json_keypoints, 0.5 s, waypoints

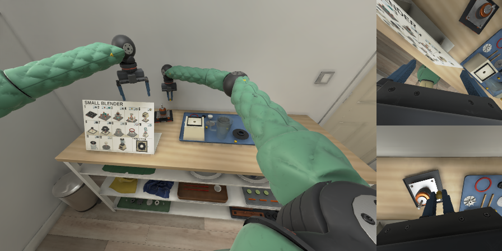R 1037 -301 146, 0 0 -100, -29 -96 0, 15. L 799 -56 320, 0 0 -100, 0 -100 0, 110. Base. Camera 147 -40 596, 71 -34 -62, -42 -91 0
{"right": {"points": [1036.9, -300.9, 266.3, 1041.7, -284.0, 146.3, 1031.7, -317.4, 146.3]}, "left": {"points": [798.8, -56.2, 440.2, 798.6, -120.9, 320.0, 798.5, 9.1, 320.3]}, "base": [0.0, 0.0, 0.000]}

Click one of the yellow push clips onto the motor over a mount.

{"right": {"points": [1051.3, -275.8, 191.9, 1055.1, -261.9, 71.8, 1047.1, -290.2, 71.9]}, "left": {"points": [798.7, -57.3, 440.1, 798.5, -122.0, 319.9, 798.5, 8.0, 320.3]}}
